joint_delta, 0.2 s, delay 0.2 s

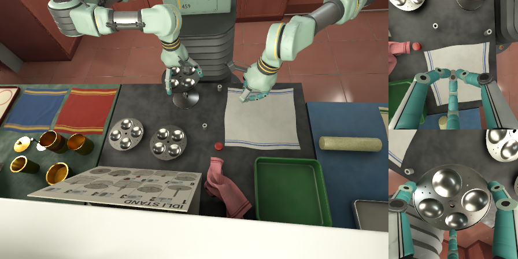R joints 104 23 -96 120 -110 100 -30, 383 -53 147, 0 -1 -100, 10 -100 0, 142, tips 0 -83 145, 70 38 147, -69 38 147. L joints 107 45 -103 100 -96 94 -137, 494 200 171, -4 -23 -97, -94 -33 12, 12, tips 0 14 146, 13 -7 146, -12 -7 146. Torso joints 257. Base. Camera 905 123 751, -43 -14 -89, -9 99 -12

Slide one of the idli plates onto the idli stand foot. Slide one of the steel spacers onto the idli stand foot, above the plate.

R490501494505485492514488t500514504i487489504m511493503 L500500500500500500500488t500489495i486510491m513508492 B500500500
